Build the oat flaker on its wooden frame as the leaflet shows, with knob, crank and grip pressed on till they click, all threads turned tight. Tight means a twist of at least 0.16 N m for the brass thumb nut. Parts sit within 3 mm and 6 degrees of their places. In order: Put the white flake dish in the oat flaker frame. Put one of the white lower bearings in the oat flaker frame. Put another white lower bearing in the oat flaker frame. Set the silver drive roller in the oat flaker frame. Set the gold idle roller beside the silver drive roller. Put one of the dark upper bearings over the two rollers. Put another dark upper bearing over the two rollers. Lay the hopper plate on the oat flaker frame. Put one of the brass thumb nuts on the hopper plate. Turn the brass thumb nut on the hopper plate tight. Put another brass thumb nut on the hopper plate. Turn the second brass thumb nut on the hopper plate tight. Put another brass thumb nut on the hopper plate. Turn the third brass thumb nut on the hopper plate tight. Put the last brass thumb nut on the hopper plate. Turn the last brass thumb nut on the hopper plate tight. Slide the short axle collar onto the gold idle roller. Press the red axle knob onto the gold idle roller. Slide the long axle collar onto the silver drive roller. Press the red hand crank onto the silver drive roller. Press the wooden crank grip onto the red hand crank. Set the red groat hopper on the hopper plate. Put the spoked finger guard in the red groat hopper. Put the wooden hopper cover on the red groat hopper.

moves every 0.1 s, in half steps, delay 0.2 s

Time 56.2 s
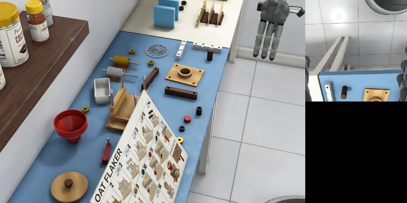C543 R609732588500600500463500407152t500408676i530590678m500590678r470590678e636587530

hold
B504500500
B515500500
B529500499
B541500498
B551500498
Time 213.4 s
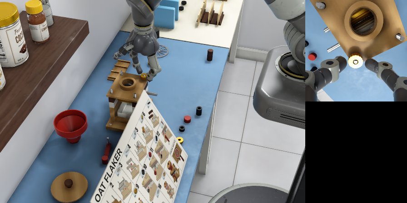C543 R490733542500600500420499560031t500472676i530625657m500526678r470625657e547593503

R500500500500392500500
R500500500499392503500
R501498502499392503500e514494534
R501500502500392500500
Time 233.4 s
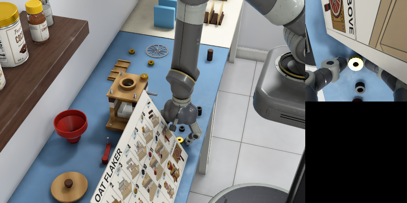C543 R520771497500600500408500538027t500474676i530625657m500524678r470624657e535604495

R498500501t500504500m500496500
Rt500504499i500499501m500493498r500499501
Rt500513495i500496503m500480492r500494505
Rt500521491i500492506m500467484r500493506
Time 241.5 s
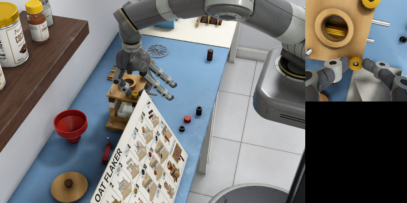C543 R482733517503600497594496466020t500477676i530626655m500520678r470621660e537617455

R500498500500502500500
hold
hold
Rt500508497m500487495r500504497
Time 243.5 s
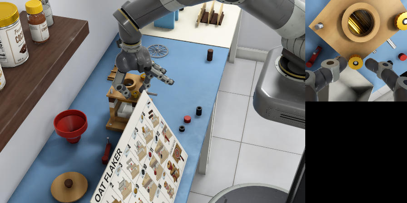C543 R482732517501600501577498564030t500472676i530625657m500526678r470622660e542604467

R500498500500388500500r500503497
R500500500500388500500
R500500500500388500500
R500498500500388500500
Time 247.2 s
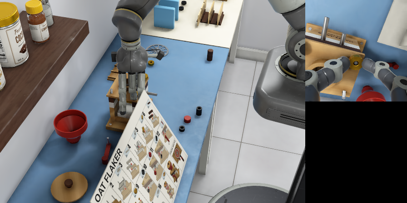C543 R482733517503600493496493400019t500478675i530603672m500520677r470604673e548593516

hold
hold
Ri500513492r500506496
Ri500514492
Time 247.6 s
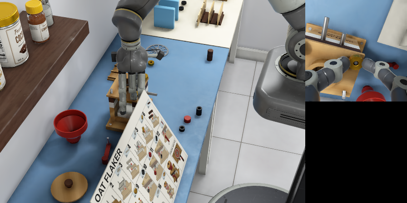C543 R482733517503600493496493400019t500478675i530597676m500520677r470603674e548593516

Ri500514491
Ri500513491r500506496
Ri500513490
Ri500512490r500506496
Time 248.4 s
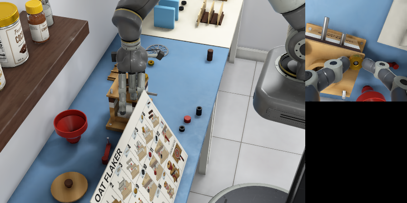C543 R482733517503600492496493400019t500478675i530625656m500520677r470609670e548593516

R499498498506538501500
R501498497511578502500
R501498497511596502500
R500498500506604501500e499494446
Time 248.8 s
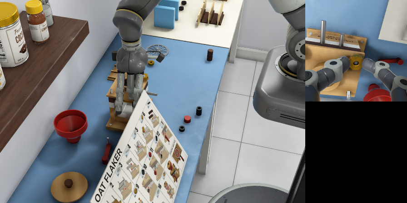C543 R482733517501600496467496406019t500478675i530626656m500520677r470612667e549592512

R500498500503610501500
R500498500502612499500
R500498500500612500500
R500498500500612500500
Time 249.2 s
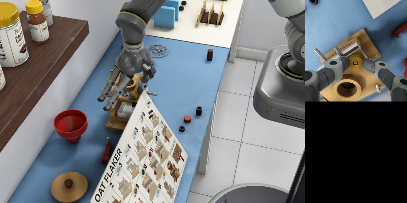C543 R482733517499600499408498461019t500477675i530626656m500519677r470612667e548592501

R500498500500612500500
R500500500500612500500
R500498500500612500500
R500498500500612500500e490514444
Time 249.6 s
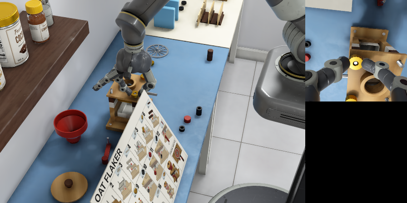C543 R482733517498600500410498545019t500477675i530626656m500519677r470612667e547593492

R498500501502612499500
R498500501502612499500
R498498501500612500500
R498498501500612500500
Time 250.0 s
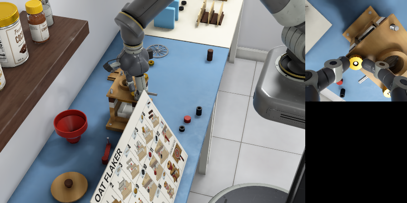C543 R482733517500600502476498597019t500477675i530626656m500519677r470612667e545596480

R498500501500612500500
R498500501500612500500
R498500501500612500500
R498500501500614500500
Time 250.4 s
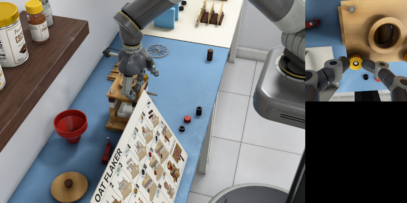C543 R482733517501600501567499574019t500477675i530626656m500519677r470612667e542602470

R498500501502612499500
R499500503502612499500
R499500503499612498500
R499500503494612494500
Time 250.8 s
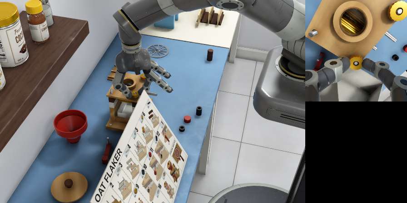C543 R482733517502600500600498507019t500478675i530626656m500520677r470612667e540611458

R498500504493586493500
R499500503495540496500
hold
hold
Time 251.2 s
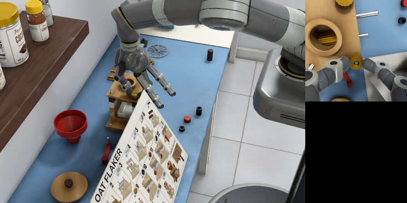C543 R482733517504600495586494449019t500478675i530626656m500520677r470612667e537618455

Rt500517493m500473488r500504497
Rt500506498m500490497r500501499
R501498502500500500500t500499500m500501500r500499501
Rt500498500m500502500
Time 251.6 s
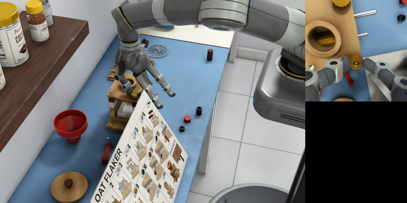C543 R482733517504600494586494449020t500478675i530626656m500521678r470614666e536618455

Rt500497500m500502500
R501500502t500497500m500502500
hold
Rr500502499
Rt500498500i500499501m500501500r500507495
Rr500507494
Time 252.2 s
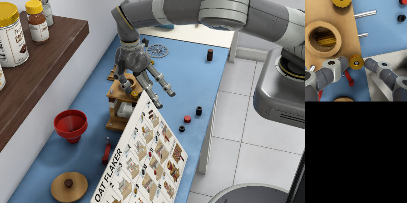C543 R482733517504600494586494449029t500473676i530625656m500525678r470614666e536618455

R500500500500492500500m500501500r500509492
R502496499505452504500r500509492
R502494499507408507500r500508493
R502494499506390506500
R500496500502388503500r500506495
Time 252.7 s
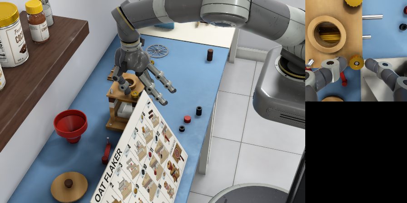C543 R482733517502600498598497483030t500472676i530625657m500526678r470618662e539613457

R500500500500388500500r500503497
R500500500500388500500r500505496e511466543
R500498500500388500500
R502498499500388500500
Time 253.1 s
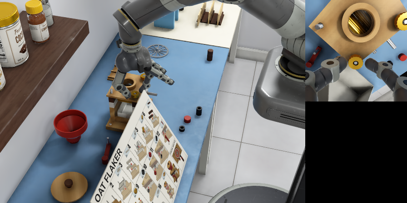C543 R482732517501600501569498572030t500472676i530625657m500526678r470623658e542604466

R500498500500388500500
R500500500500390500500
R500500500500390500500
R500498500500388500500
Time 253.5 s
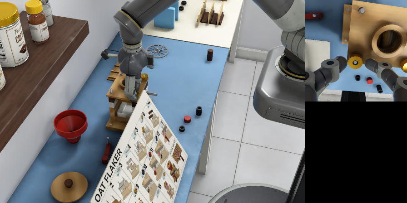C543 R482732517500600502501498600030t500472676i530625657m500526678r470624657e545597477

R500498500500388500500
R500500500499388498500
R500500500499388498500
R500498500500388500500
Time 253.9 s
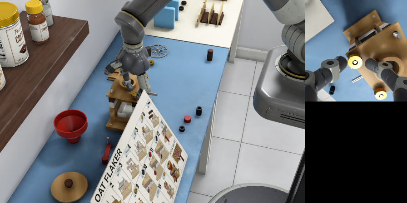C543 R482732517499600501424498565030t500472676i530625657m500526678r470624657e547593489

R503500501500388500500e507492541
R501500502500390500500
R500500500499390498500
R500500500499388498500
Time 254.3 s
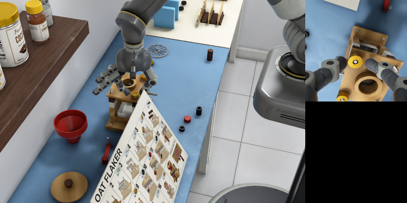C543 R482732517498600500401498484030t500472676i530625657m500526678r470624657e548591498

R500500500498388501500
R500500500498390501500e505500537
R501502502494398499500
R498506501491406496500
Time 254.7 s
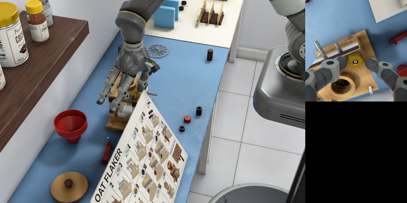C543 R482732517499600498448498415030t500472676i530625657m500526678r470624657e549591508

R498506504491432496500
R499504503493470497500
R501500497497494499500
hold
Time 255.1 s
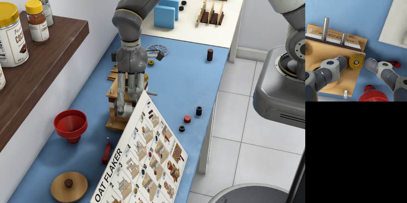C543 R482733517503600493495493400030t500472676i530625657m500526678r470624657e548594516

R500500500
hold
hold
R501500502
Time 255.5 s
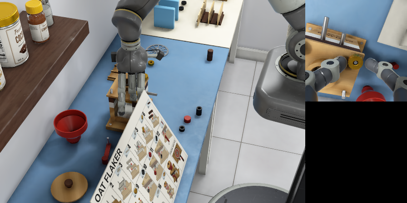C543 R482733517503600493495493400030t500472676i530625657m500526678r470624657e548594516

R501502502
hold
hold
hold
Rt500504500m500494500
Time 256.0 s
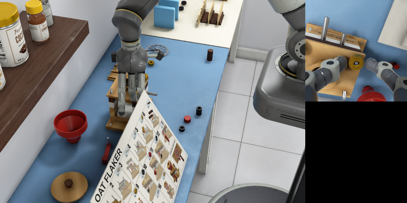C543 R482734517503600493495493400030t500472676i530625657m500526678r470624657e548594516

hold
Rt500504500m500494500
Rt500504500m500500499
Rt500501500m500497499
Rt500508497i500497503m500484494r500497502
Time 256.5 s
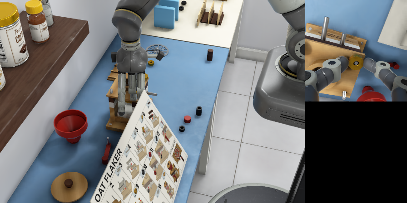C543 R482734517503600493495493400023t500476676i530625657m500523678r470624657e548594516

Rt500517493i500493506m500470487r500494505
Rt500523490i500493506m500462481r500493506
Ri500492506r500492506
Rt500523490i500492506r500492506
Ri500492506r500492506
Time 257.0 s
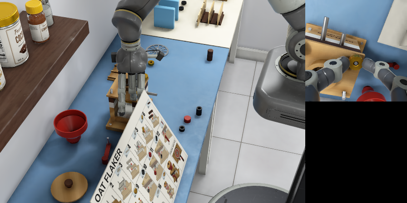C543 R482734517503600493495493400019t500478675i530617663m500520678r470617663e548594516

Ri500492505r500492505
Ri500492505r500492505
Ri500513490r500513490
Ri500513490r500513490
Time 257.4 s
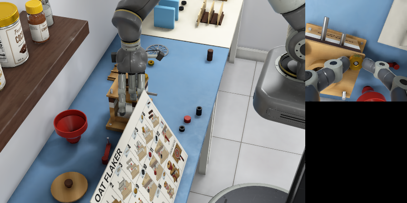C543 R482734517503600493495493400019t500478675i530608669m500520678r470608669e548594516

Ri500513490r500513490
Ri500509492r500509492
Ri500506495r500506495
Rr500504497
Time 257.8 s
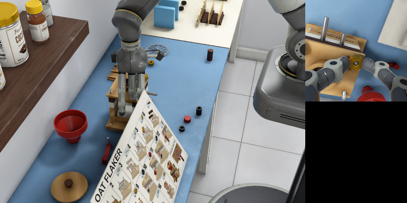C543 R482734517503600493495493400019t500478675i530621660m500520678r470621660e548594516

hold
hold
hold
hold
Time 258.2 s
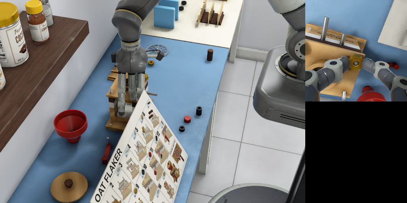C543 R482734517503600493495493400019t500478675i530626656m500520678r470626655e548594516

R500498500506538501500
R500498500511576502500
R500498500511594502500
R500498500506604501500
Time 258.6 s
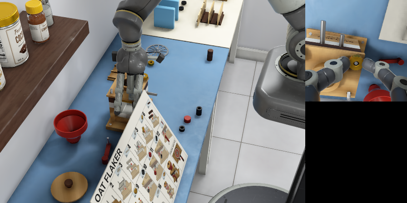C543 R482734517501600496467497406019t500478675i530626656m500520678r470626656e548593511

R500498500503612501500e496496450
R500498500500614500500
R500498500500612500500
R498498501502610499500
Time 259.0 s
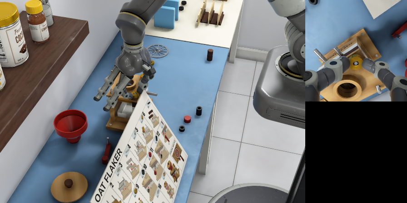C543 R482734517498600499408498461019t500478675i530626656m500519677r470626656e548592502

R498498501502612499500
R498498501500612500500e493510448
R500500500500612500500
R500500500502612499500
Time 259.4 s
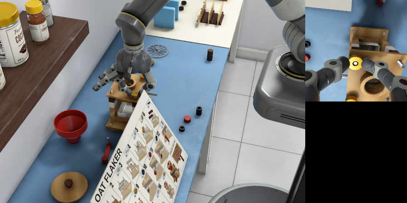C543 R482734517498600500411498545019t500477675i530626656m500519677r470626656e546593491

R498498501500612500500
R498498501500612500500
R498500501500612500500
R498500501500612500500
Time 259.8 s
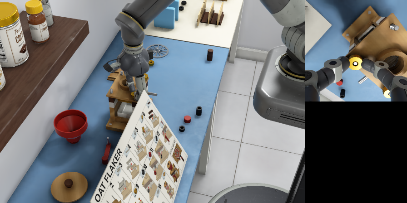C543 R482734517499600501476498597019t500477675i530626656m500519677r470626656e544596481

R498500501500612500500
R497500502500612500500
R497498502500612500500e486540445
R498500504500612500500
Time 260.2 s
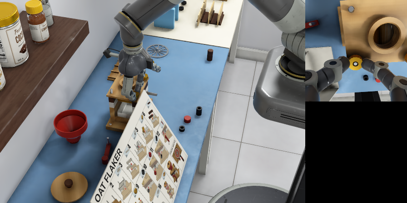C543 R482734517501600501559498581019t500477675i530626656m500519677r470626656e542602469

R498500504500612500500
R498500504500612500500
R498500504498612497500
R497500507494612494500
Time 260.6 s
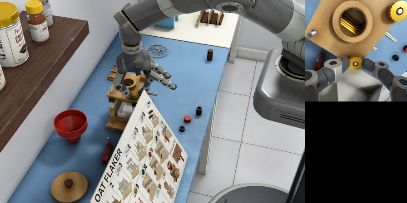C543 R482734517502600500600498508019t500477675i530626656m500519677r470626656e540612458

R497500507494588494500
R499498506495540496500
hold
R500500504500500500500
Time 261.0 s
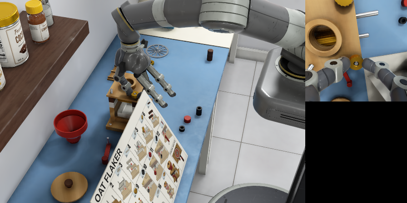C543 R482734517504600495586494449018t500478675i530626656m500520678r470626656e536619454

hold
hold
Rt500512496m500481493
R500498504t500499500m500499500
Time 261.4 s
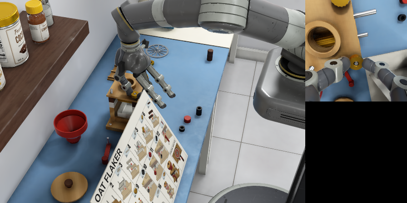C543 R482734517504600494585494448019t500478675i530626656m500520678r470626656e536619454

Rt500498500m500501500
Rt500497500m500502500
Rt500496500m500502499
Rt500497500
Rt500499500
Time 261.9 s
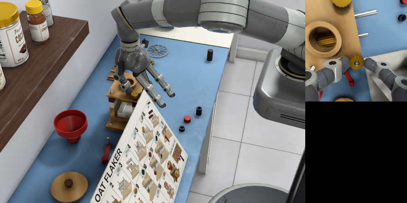C543 R481734517504600495586494448025t500476675i530626656m500524679r470626656e536619454

hold
R500498500501474502500
R502496499506428506500t500499500m500501500
R502494499507396507500i500499501r500499501
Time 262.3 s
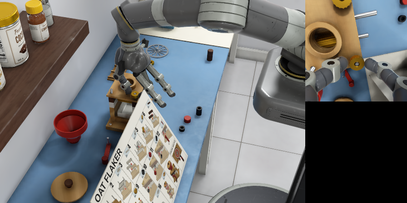C543 R481734517504600495589495456028t500474675i530626656m500525678r470626656e536618455

R502496499505388504500m500501500
R500498500501388502500t500499500
R500500500500388500500
R500498500500388500500
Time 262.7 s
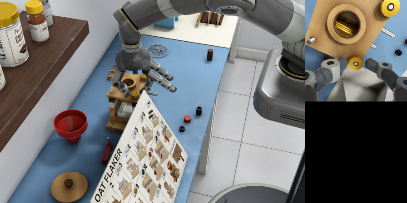C543 R482733517501600501593499536030t500473675i530625656m500526678r470625657e541608462

R502498499500388500500
R500498500500388500500
R500500500500388500500
R500500500500388500500
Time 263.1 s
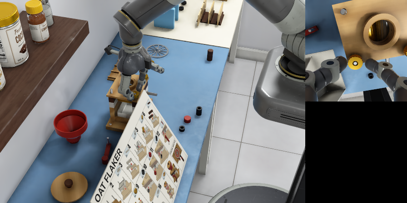C543 R482733517500600502533498595030t500472675i530625657m500526678r470625657e543600473

R500498500500390500500e509480544
R500498500500390500500
R500500500500388500500
R501500502499388498500
